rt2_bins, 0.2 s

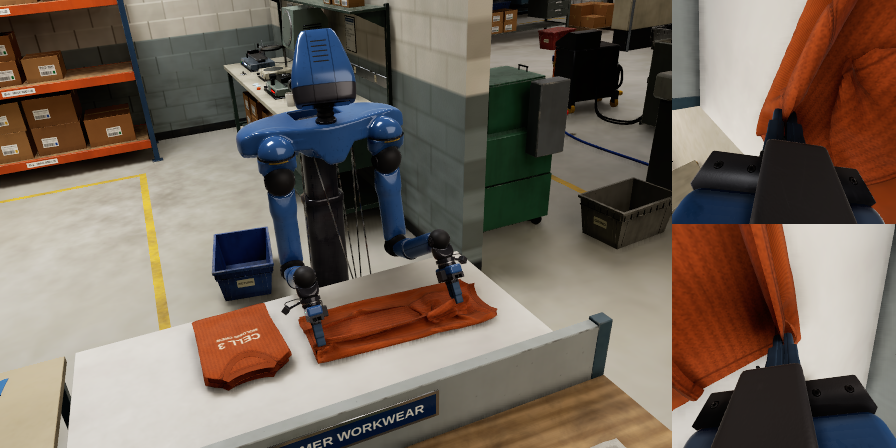R 526 -244 848, 54 0 -84, 84 -6 54, 3. L 538 265 867, 58 1 -81, -80 -17 -57, 7. Base. Camera 1969 -610 2022, -85 27 -45, 34 94 -8

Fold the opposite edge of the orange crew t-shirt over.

0 120 128 121 129 123 128 244 117 129 120 124 124 132 233 128 128 128
